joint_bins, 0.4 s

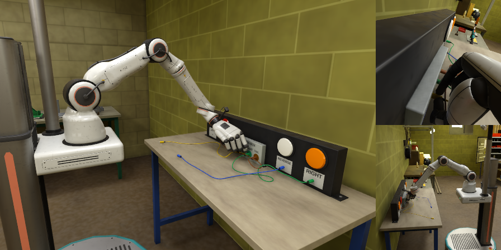R joints -8 54 85 -87 62 140, 774 -89 26, 37 -15 -92, -2 -99 16, 0, tips 22 52 154, 26 80 157, 9 64 89, -15 61 79, -32 60 72. Torso joints 526. Base. Camera 22 -972 452, 44 87 -24, 89 -45 1

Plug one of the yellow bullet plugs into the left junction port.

128 128 128 128 128 128 7 128 127 128 128 130 128 128 128 131 128 127 130 127 128 129 128 128 128 128
